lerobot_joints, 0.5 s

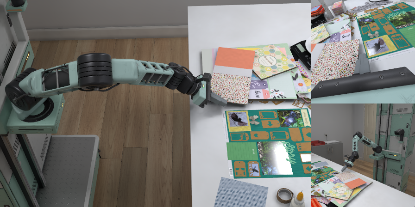R joints 31 54 52 100 -131 38 -73, 922 -92 35, 82 -4 -57, -5 -100 0, 0. Torso joints 475. Camera 784 -1249 1220, -7 70 -71, 100 4 -6
{"j1.pos": 30.6, "j2.pos": 54.4, "j3.pos": 51.8, "j4.pos": 100.4, "j5.pos": -131.3, "j6.pos": 38.0, "j7.pos": -72.8, "grip.pos": 0, "t1.pos": 475.2}

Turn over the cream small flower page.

{"j1.pos": 29.1, "j2.pos": 55.8, "j3.pos": 51.3, "j4.pos": 99.7, "j5.pos": -132.3, "j6.pos": 39.1, "j7.pos": -71.8, "grip.pos": 0, "t1.pos": 475.2}
